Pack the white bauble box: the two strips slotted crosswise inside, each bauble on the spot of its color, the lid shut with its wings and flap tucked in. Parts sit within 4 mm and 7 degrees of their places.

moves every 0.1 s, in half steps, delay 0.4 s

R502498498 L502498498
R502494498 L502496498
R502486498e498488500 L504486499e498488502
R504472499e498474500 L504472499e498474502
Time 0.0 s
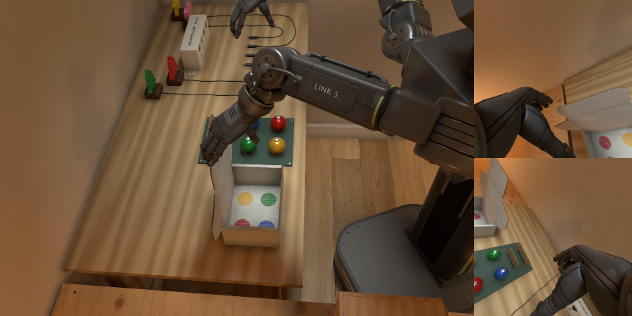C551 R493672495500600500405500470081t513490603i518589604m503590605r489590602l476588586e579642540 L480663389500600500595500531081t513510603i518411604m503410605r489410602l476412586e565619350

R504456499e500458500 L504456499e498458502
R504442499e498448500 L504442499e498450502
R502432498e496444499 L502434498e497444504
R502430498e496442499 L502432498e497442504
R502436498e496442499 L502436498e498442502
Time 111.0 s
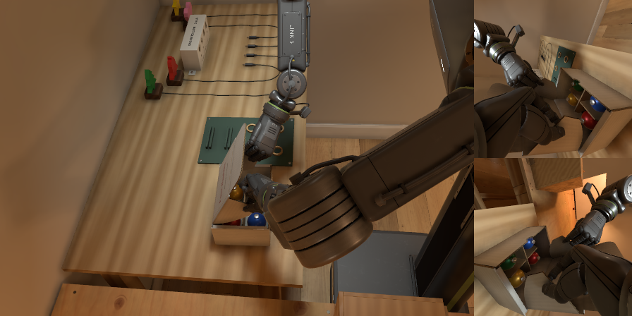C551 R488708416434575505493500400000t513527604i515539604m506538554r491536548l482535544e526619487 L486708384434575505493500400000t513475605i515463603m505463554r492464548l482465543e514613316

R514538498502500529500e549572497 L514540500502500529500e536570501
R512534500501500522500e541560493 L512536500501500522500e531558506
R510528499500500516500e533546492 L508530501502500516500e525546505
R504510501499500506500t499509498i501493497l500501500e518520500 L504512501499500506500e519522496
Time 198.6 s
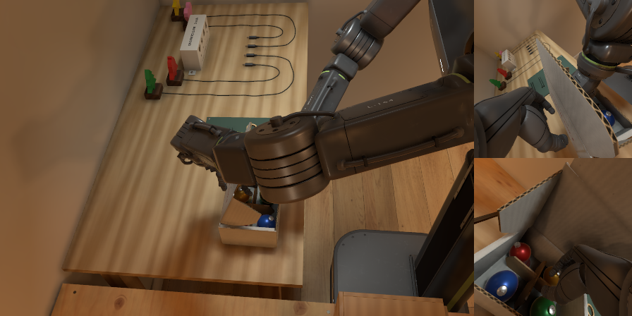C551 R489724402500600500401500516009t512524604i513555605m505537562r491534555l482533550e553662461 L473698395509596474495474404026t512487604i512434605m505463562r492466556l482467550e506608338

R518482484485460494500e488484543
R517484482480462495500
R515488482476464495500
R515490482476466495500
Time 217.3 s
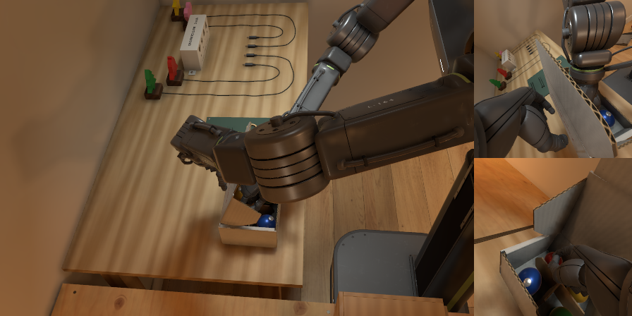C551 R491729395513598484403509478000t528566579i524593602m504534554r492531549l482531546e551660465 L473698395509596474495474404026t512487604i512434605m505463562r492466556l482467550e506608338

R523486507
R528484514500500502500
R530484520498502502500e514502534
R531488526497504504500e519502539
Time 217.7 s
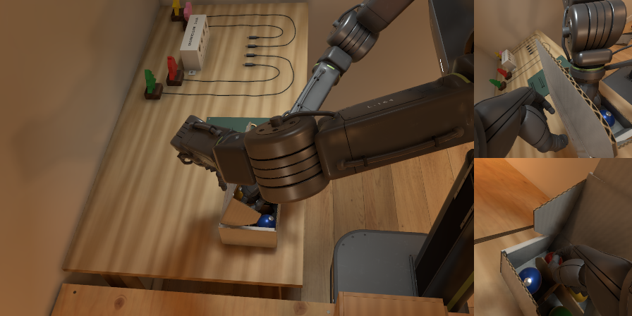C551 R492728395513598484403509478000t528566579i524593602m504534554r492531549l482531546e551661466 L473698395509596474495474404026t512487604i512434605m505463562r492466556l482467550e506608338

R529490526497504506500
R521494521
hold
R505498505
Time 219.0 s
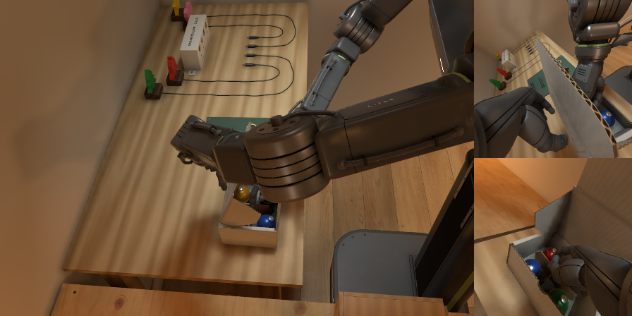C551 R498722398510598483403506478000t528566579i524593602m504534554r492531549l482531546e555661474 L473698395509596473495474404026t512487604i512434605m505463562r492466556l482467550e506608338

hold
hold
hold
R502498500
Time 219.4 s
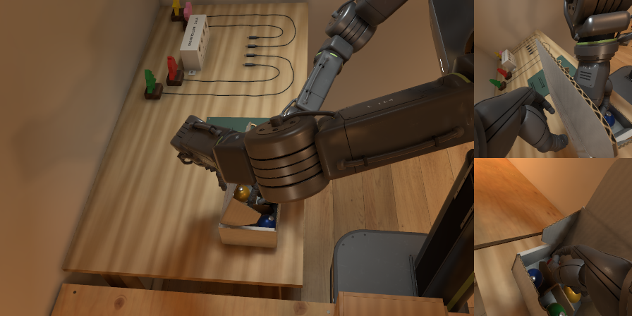C551 R496718393511599487406506465000t528566579i524593602m504534554r492531549l482531546e550658472 L473698395509596474495474404026t512487604i512434605m505463562r492466556l482467550e506608338

hold
Rt501500500i500501499
Rt508504499i500508496m500499515r500498503l500500501
Rt515510495i499519489m500519544r499502528l500499514
Rt517516489i498521485m499566548r495536551l494515536
Rt512517484i498516487m499595516r494584534l486553536
Rt505513486m499574494r494588506l484568516
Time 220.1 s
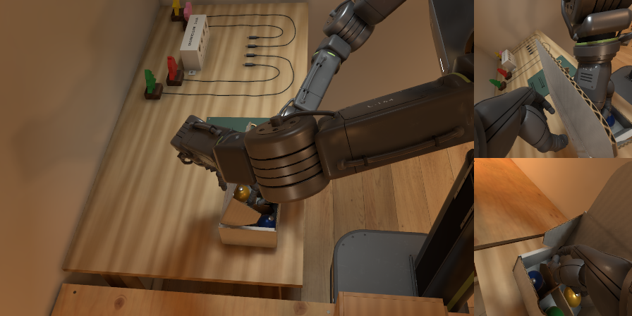C551 R496718393512599488407506464000t528566579i524593601m504534554r492531549l482531546e549658472 L473698395509596474495474404026t512487604i512434605m505463562r492466556l482467550e506608338

Rt500508491i500507494m500534484l488557492
Rt499503497i499501500m500505496l496523489
Rt501494504i494483514m500482510r500498502l499506495
Rt498481510i491454525m500443511r502459517l502485508
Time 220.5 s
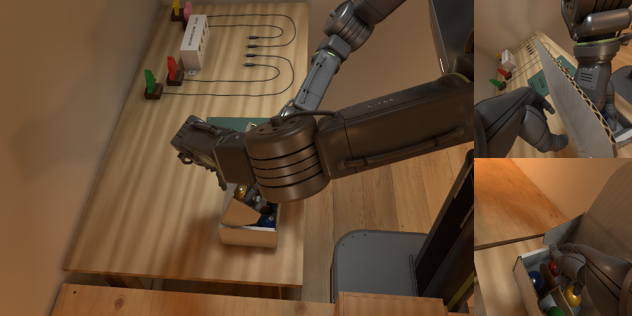C551 R496718393512599487407506464020t548584566i522616586m504617596r486600598l470574588e549658472 L473698395509596474495474404026t512487604i512434605m505463562r492466556l482467550e506608338

Rt489469511i494433519m501420484r505424501l509451506
Rt478462503i498440507m502435462r506424469l514437482
Rt475466496m502468461r504454458l512452468
Rt482478495i500487497l508482469
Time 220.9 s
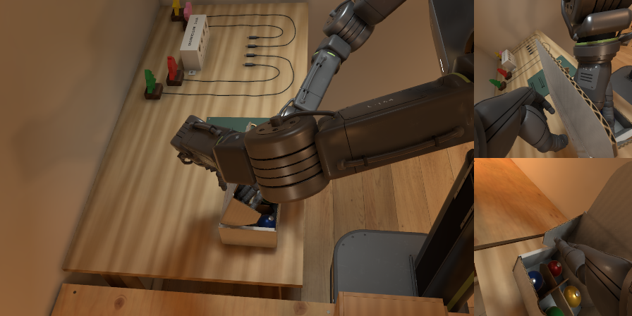C551 R496718393512599487407506464014t547585565i519610592m504613599r485616587l466598577e550658472 L473698395509596474495474404026t512487604i512434605m505463562r492466556l482467550e506608338

Rm500499493l503497485
Rt494497496i500502501r500500495l501500494
Rt497506504m499497499r500498498l501498499
Rt497506504r500498498l501498499
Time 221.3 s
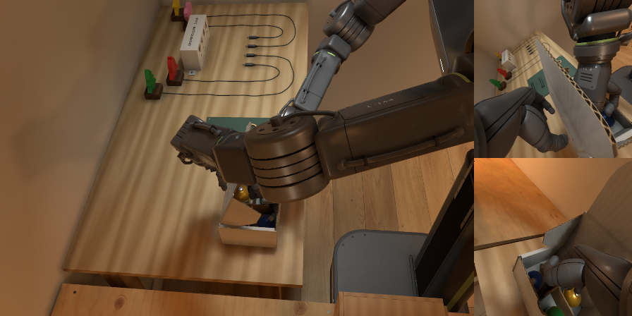C551 R496718393512599487407506464000t525543571i515537603m505536565r491534561l480533556e550658472 L473698395509596474495474404026t512487604i512434605m505463562r492466556l482467550e506608338

Rt498506503m500497499r500497499l501498499
Rt498495508m500498498r500498498l501498499
Rt499492509m500498497r500498497l501498500
Rt501496507m500498497
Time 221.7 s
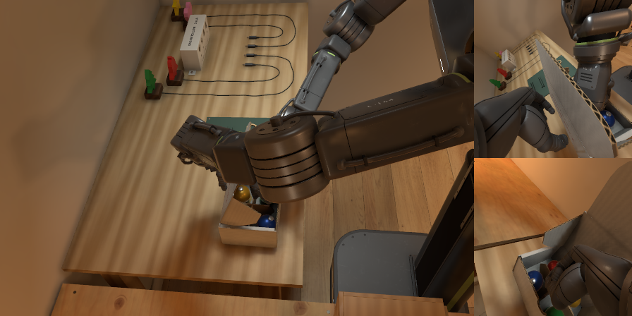C551 R496718393512599487407506464000t520541573i514544606m504534563r492532557l482531551e550658472 L473698395509596474495474404026t512487604i512434605m505463562r492466556l482467550e506608338

Rt501498506m500498498
Rt501499506i500497499
Rt500499506r500500499
Rt500498506
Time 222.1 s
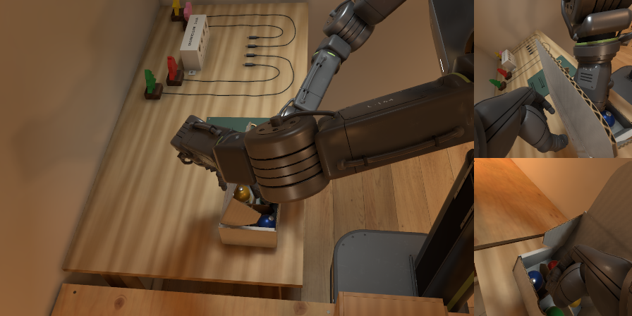C551 R496718393512599487407506464000t518536580i515542605m505532561r492530555l482529551e550658472 L473698395509596474495474404026t512487604i512434605m505463562r492466556l482467550e506608338

Rt500497506
Rt499496506
Rt499495506
Rt500495505
Rt498490506i501503501
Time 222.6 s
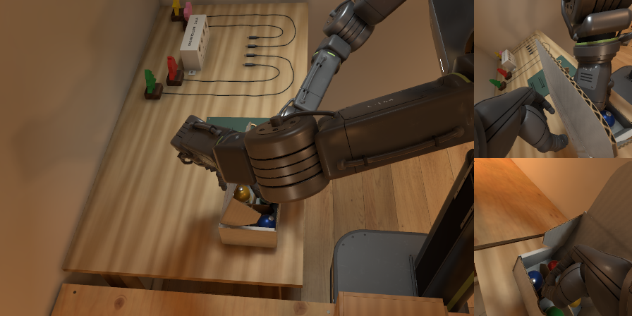C551 R496718393512599487407506464000t518532590i515540604m505530559r492529554l482529551e550658472 L473698395509596474495474404026t512487604i512434605m505463562r492466556l482467550e506608338

Rt501495505
Rt501491505
Rt500492504i501503501
Rt499491504
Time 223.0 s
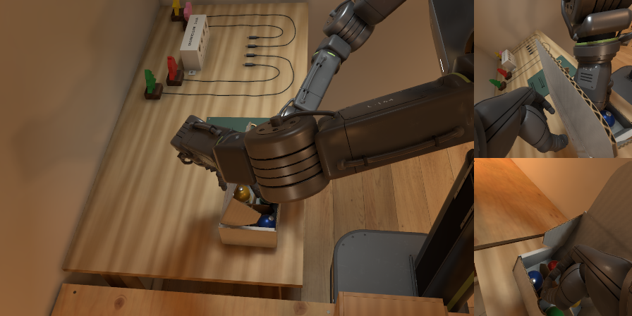C551 R496718393512599487407506464000t518526596i515539604m505530559r492529554l482529551e550658472 L473698395509596474495474404026t512487604i512434605m505463562r492466556l482467550e506608338

Rt498492503i501503501
Rt498492502i500503501
Rt499492502i500503501
Rt499493502i500503501
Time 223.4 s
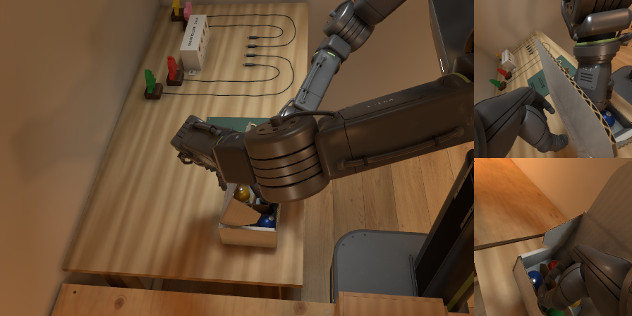C551 R496718393512599487407506464007t517515602i516540605m505530559r492529554l482529551e550658472 L473698395509596474495474404026t512487604i512434605m505463562r492466556l482467550e506608338

Rt499494501i500503501
Rt499493501i500503501
Rt499492500i500503501
Rt499492499i500503501
Rt499490498i500503501
Rt499490498i500503501
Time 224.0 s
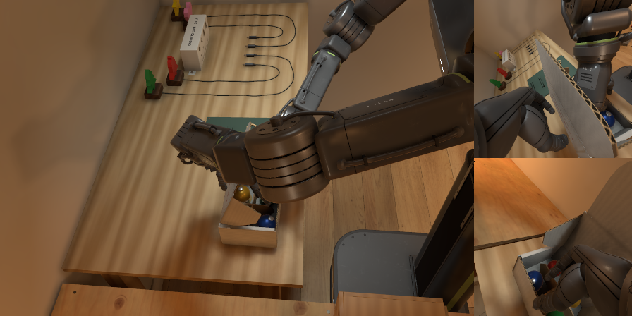C551 R496718393512599487407506464022t515503605i517544606m505530559r492529554l482529551e550658472 L473698395509596474495474404026t512487604i512434605m505463562r492466556l482467550e506608338

Ri501503501
Rt499493498i502503501
Rt499495498i501503501
Ri501503501
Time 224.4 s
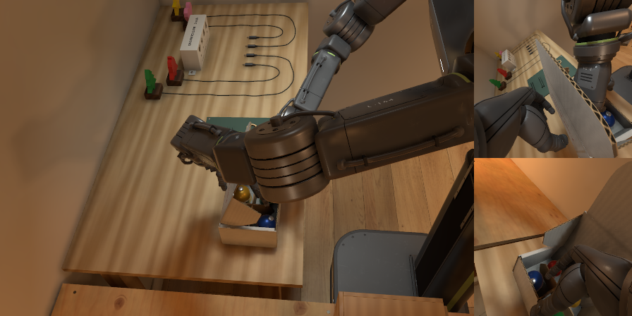C551 R496718393512599487407506464035t514491604i517548607m505530559r492529554l482529551e550658472 L473698395509596474495474404026t512487604i512434605m505463562r492466556l482467550e506608338

Rt500498499i500503501
Ri500503500
hold
Ri500503500
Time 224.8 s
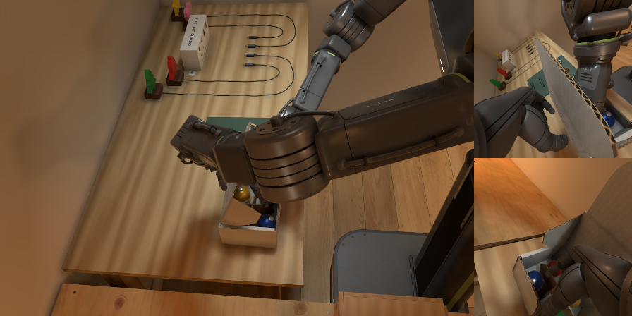C551 R496718393512599487407506464043t513485601i518551608m505530559r492529554l482529551e550658472 L473698395509596474495474404026t512487604i512434605m505463562r492466556l482467550e506608338

hold
Rt500501500i501504501
hold
hold
R504500503500494498500t500501501i500501500
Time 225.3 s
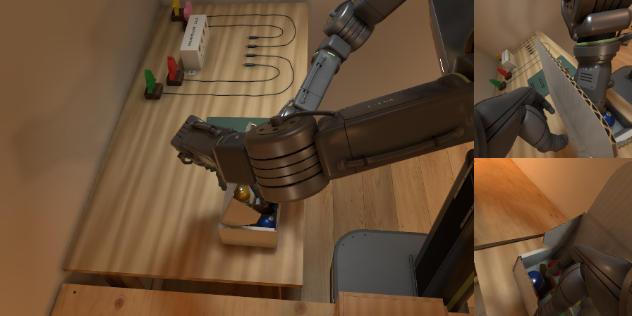C551 R496718393512599487407506464044t513484601i518551608m505530559r492529554l482529551e550658472 L473698395509596474495474404026t512487604i512434605m505463562r492466556l482467550e506608338

R505504505499488494500t500501501i500499500
R507506507499480490500i500498500
R509508509500474488500t500499499i500498499
R509510511500472488500t500498499i500499500
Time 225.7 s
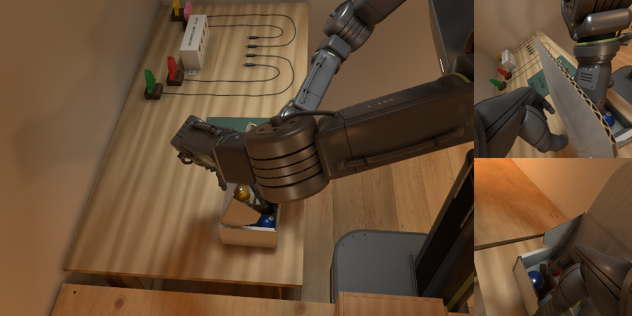C551 R497718393512598488408507462045t513485602i519554608m505530559r492529554l482529551e549658472 L473698395509596474495474404026t512487604i512434605m505463562r492466556l482467550e506608338

R509512511500474488500i500499500
R507516507t500499500i499497499
R505518505i499500500
R506520503500496498500i500501500
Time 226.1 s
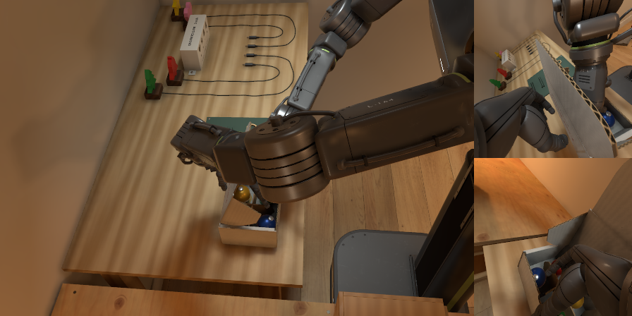C551 R498719394519598489413512452044t513485601i519552608m505530559r492529554l482529551e547656473 L473698395509596474495474404026t512487604i512434605m505463562r492466556l482467550e506608338

R506518503i500499500
R504512501i500499500
hold
Ri500502500
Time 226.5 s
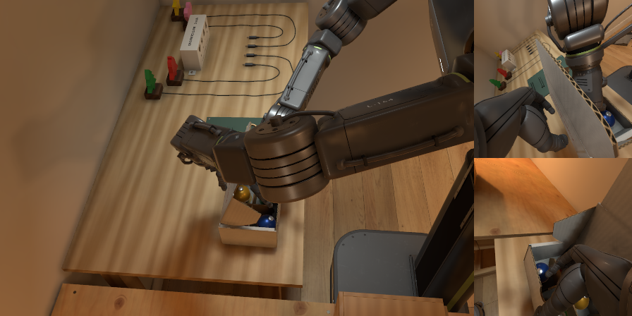C551 R498723395523597491418515445045t513484601i518552608m505530559r492529554l482529551e545655473 L473698395509596474495474404026t512487604i512434605m505463562r492466556l482467550e506608338

Ri500503500
hold
hold
R506506499
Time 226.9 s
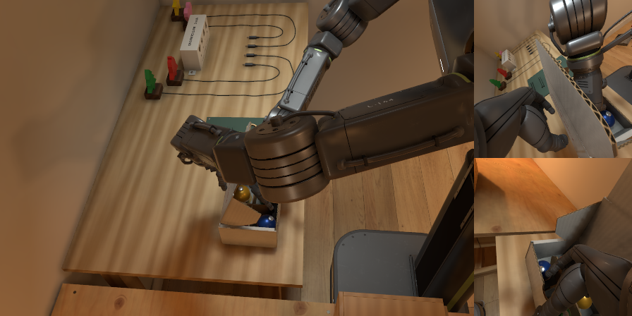C551 R499724395524597491418515445044t513484601i518551608m505530559r492529554l482529551e546655473 L473698395509596474495474404026t512487604i512434605m505463562r492466556l482467550e506608338

R510514497
R512520498
R510520497
R508518497
R506514497
R505508495
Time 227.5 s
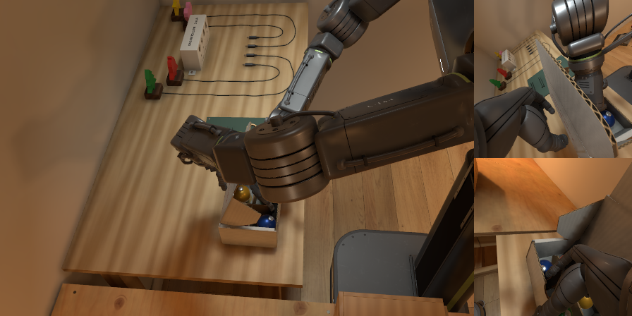C551 R500726395524597491418515445043t513484601i518550607m505530559r492529554l482529551e546656472 L473698395509596474495474404026t512487604i512434605m505463562r492466556l482467550e506608338

R505502495
R503500494e493496495
R503498494
R501498494
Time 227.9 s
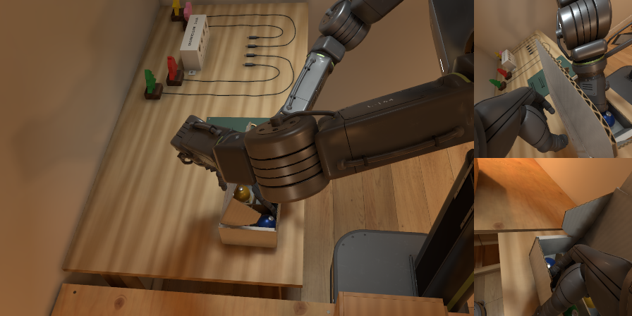C551 R500728394524597491418515445043t513484601i518550607m505530559r492529554l482529551e547657471 L473698395509596474495474404026t512487604i512434605m505463562r492466556l482467550e506608338

R501498492
R501498492
R501496494
R501496494
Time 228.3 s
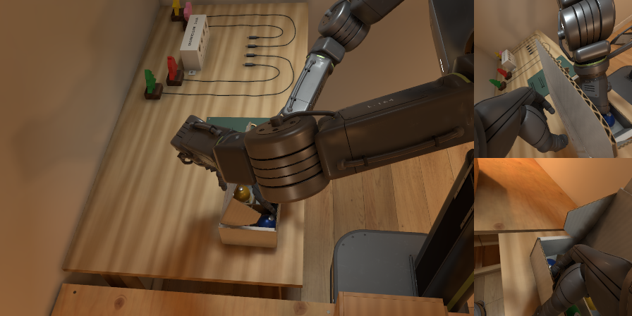C551 R500729393524597491418515445043t513484601i518551608m505530559r492529554l482529551e546656470 L473698395509596474495474404026t512487604i512434605m505463562r492466556l482467550e506608338

R499496494
R499498494
R499498494
R499498496
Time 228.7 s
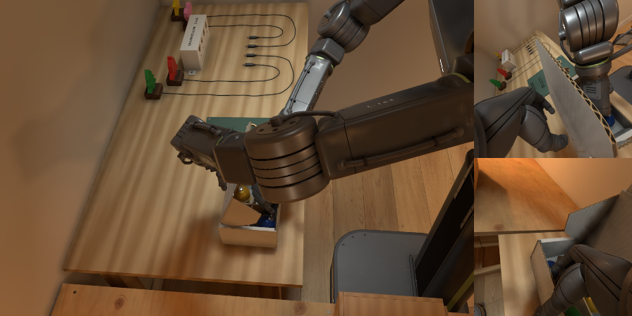C551 R500728392524597491418515445044t513484601i518551608m505530559r492529554l482529551e546656469 L473698395509596474495474404026t512487604i512434605m505463562r492466556l482467550e506608338

R497498496
R498498498
hold
hold
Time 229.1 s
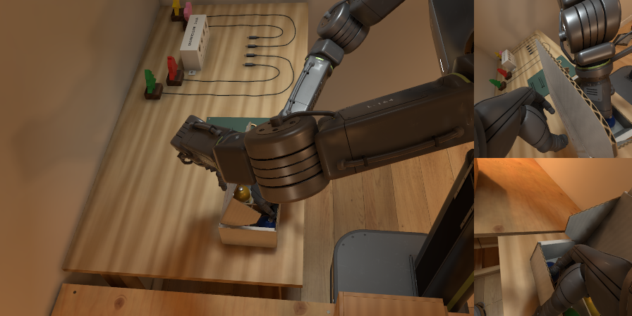C551 R500728391524597491418515445044t513484601i518551608m505530559r492529554l482529551e546656468 L473698395509596474495474404026t512487604i512434605m505463562r492466556l482467550e506608338

R502498498
R504498497i501504501
R505498495
R505498495500498502500
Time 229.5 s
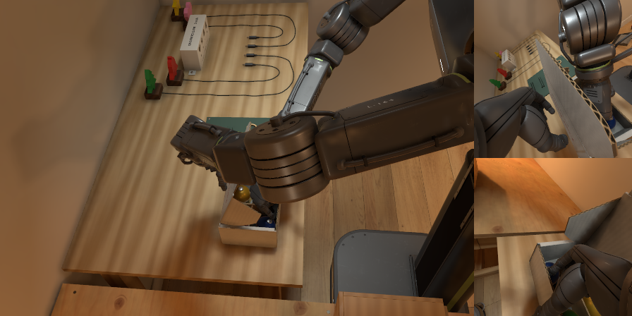C551 R499728391524597491418515445044t513484601i518551608m505530559r492529554l482529551e545656467 L473698395509596474495474404026t512487604i512434605m505463562r492466556l482467550e506608338

R505498495497494506500i500499500
R505498495497490510500
R503498494496486512500
R503500494496482514500i500501500
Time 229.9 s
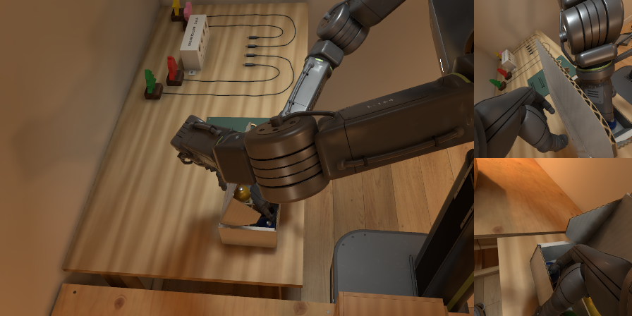C551 R499728390523597491418515445046t513484601i519555608m505530559r492529554l482529551e545656467 L473698395509596474495474404026t512487604i512434605m505463562r492466556l482467550e506608338

R501500494496480514500i500501500
R501500494496480516500
R501500494496482516500i500503500
R503500494494482515500
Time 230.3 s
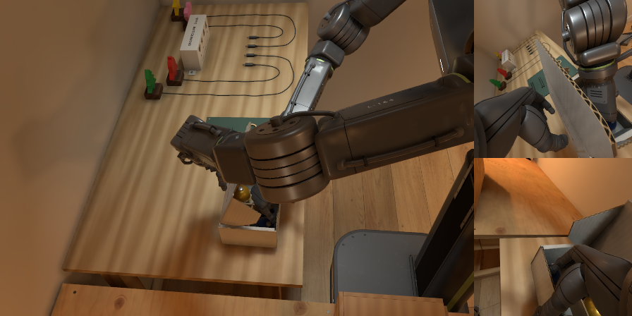C551 R499728389519598491421509439045t513484601i518553608m505530559r492529554l482529551e546656468 L473698395509596474495474404026t512487604i512434605m505463562r492466556l482467550e506608338

R503500494494482513500
R503500494496484512500
R503498496497488508500
hold
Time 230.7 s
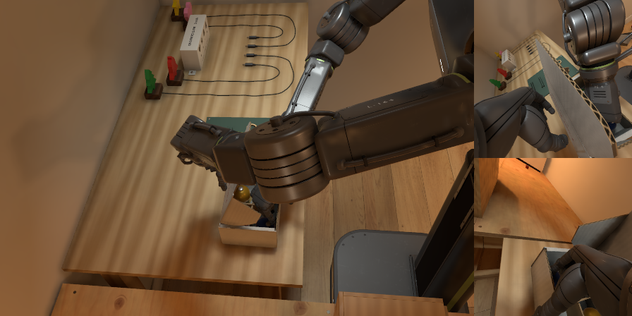C551 R499728388511599490427502431044t513484601i518552608m505530559r492529554l482529551e545656468 L473698395509596474495474404026t512487604i512434605m505463562r492466556l482467550e506608338

hold
hold
hold
R504498501497504504500
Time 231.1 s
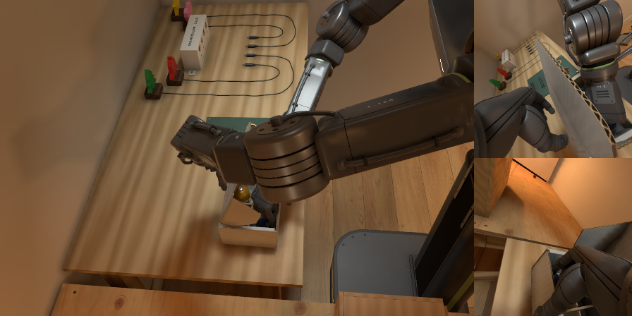C551 R499728387507599489433497426044t513484601i518552608m505530559r492529554l482529551e545655469 L473698395509596474495474404026t512487604i512434605m505463562r492466556l482467550e506608338

R504496499497508506500
R504496497495512507500
R503496496495512505500
R503498494
R503502492
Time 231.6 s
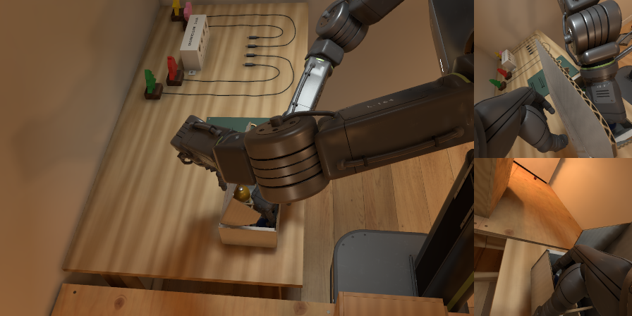C551 R499728387505599488432494427044t513484601i518552608m505530559r492529554l482529551e546656469 L473698395509596474495474404026t512487604i512434605m505463562r492466556l482467550e506608338

R501504494
R501506496500500502500
R500504502499502504500
R501502504499504506500
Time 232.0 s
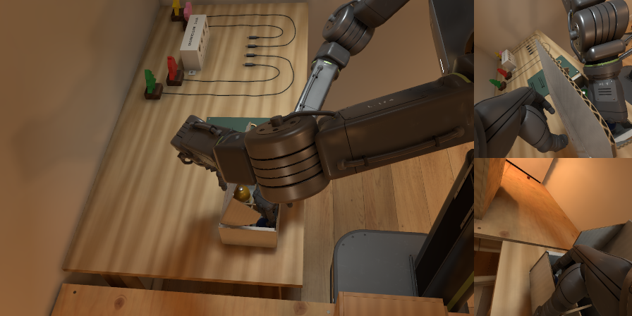C551 R499728386503599486429492430044t513484601i518552608m505530559r492529554l482529551e549659469 L473698395509596474495474404026t512487604i512434605m505463562r492466556l482467550e506608338

R501500506499506508500
R501500506499508508500
R499500506499510510500
R499500506499510510500
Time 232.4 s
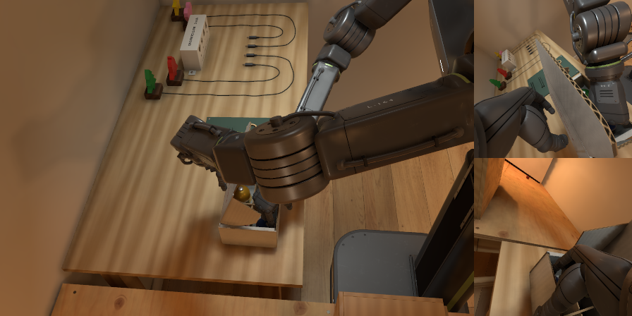C551 R499729385501599485428491431044t513484601i518552608m505530559r492529554l482529551e550659468 L473698395509596474495474404026t512487604i512434605m505463562r492466556l482467550e506608338

R499498506498510512500
R501498506498510512500
R501498506498510512500
R499498506499508510500
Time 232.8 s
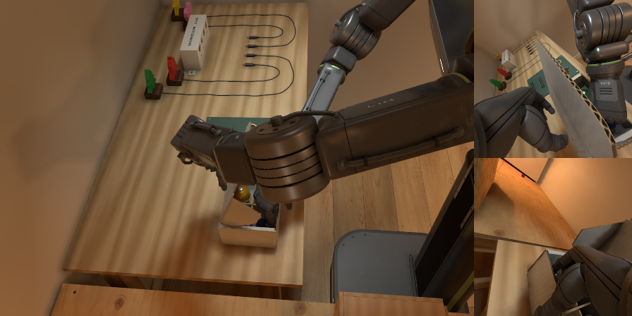C551 R498729386496599485425487435044t513484601i518552608m505530559r492529554l482529551e554662468 L473698395509596474495474404026t512487604i512434605m505463562r492466556l482467550e506608338

R499500506499508510500
R499500506499508510500
R499500506499508510500
R499498506499508510500
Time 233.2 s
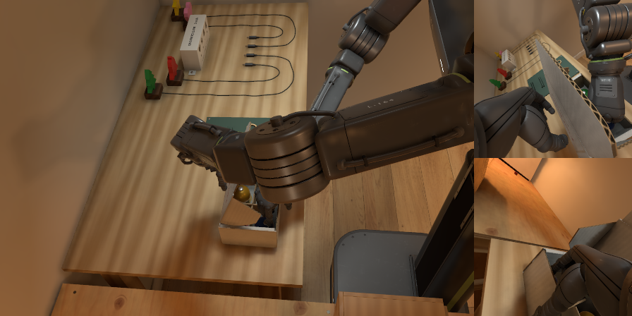C551 R497729387489598485423481439044t513484601i518553608m505530559r492529554l482529551e559665467 L473698395509596474495474404026t512487604i512434605m505463562r492466556l482467550e506608338

R499498506499506508500
R499498506499506506500
R497498506499506506500
R499498506499506506500
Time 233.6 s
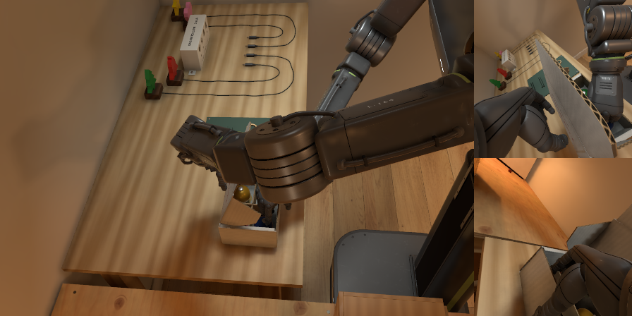C551 R497729388484597484422478442045t513484601i518553608m505530559r492529554l482529551e563667467 L473698395509596474495474404026t512487604i512434605m505463562r492466556l482467550e506608338

hold
hold
hold
R502500500
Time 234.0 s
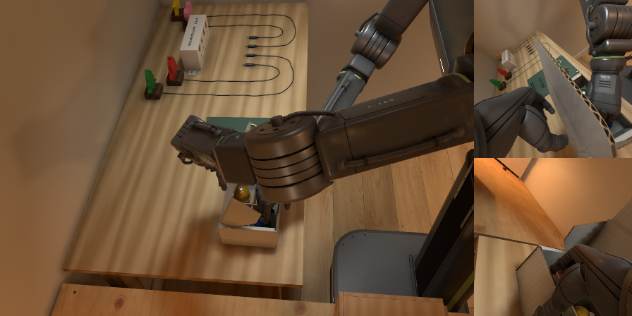C551 R496729389480597485421475445045t513484601i518553608m505530559r492529554l482529551e566668466 L473698395509596474495474404026t512487604i512434605m505463562r492466556l482467550e506608338

hold
hold
R504498499
R505494495500498498500
R505488495501494494500
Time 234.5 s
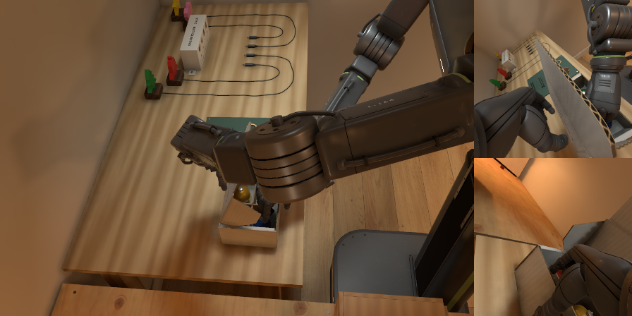C551 R496729389479597485420474445045t513484601i518554608m505530559r492529554l482529551e567668465 L473698395509596474495474404026t512487604i512434605m505463562r492466556l482467550e506608338

R504482499504488488500
R501476504507482481500
R503470508510476473500e408446540
R501466510512472469500
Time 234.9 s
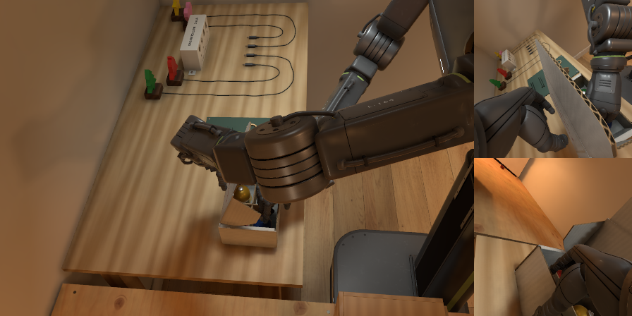C551 R496729389479597485420474445045t513484601i518554608m505530559r492529554l482529551e566668466 L473698395509596474495474404026t512487604i512434605m505463562r492466556l482467550e506608338

R500464514514472468500
R502462514508482469500
R504462515498496471500i500501500
R506468513489514478500
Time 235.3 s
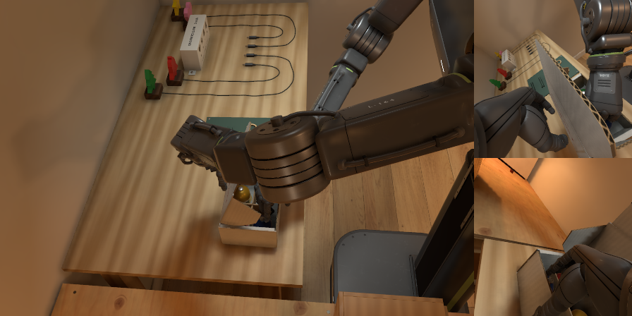C551 R497725389491599487424484437045t513484601i518554608m505530559r492529554l482529551e554662471 L473698395509596474495474404026t512487604i512434605m505463562r492466556l482467550e506608338

R507476509482526485500
R507484507483528492500i500503500
R506490503485524494500
R504494503490516497500
